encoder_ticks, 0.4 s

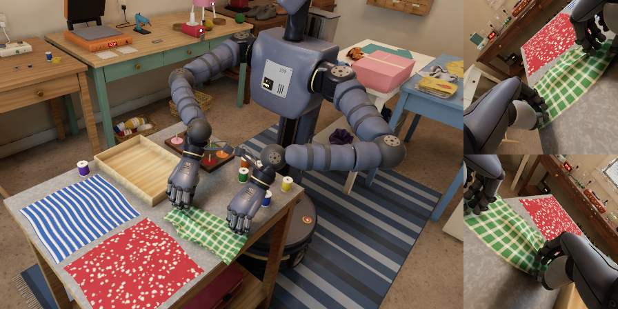R joints 79 3 -87 67 50 -58 48, 645 113 811, 5 3 -100, 91 42 6, 14, tips 15 33 124, 22 62 125, 4 62 125, -13 63 122, -28 61 109. L joints 74 57 -84 104 46 -62 60, 598 272 810, 5 1 -100, -100 -5 -5, 1, tips 15 -39 125, 21 -55 126, 4 -55 126, -13 -56 122, -28 -56 109. Torso joints 573. Base. Camera 1101 669 1525, -61 -53 -59, -69 72 7
2945,2077,1054,2808,2617,1391,2599,14,15,33,124,22,62,125,4,62,125,-13,63,122,-28,61,109,2891,2701,1097,3236,2572,1343,2730,1,15,-39,125,21,-55,126,4,-55,126,-13,-56,122,-28,-56,109,573,0,0,2048

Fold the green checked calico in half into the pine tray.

2957,2068,1066,2787,2646,1379,2572,36,15,18,124,21,75,125,4,75,125,-13,76,122,-28,78,109,2904,2695,1105,3225,2598,1331,2710,23,15,-25,124,21,-69,125,4,-69,125,-13,-69,121,-28,-70,109,573,0,0,2048
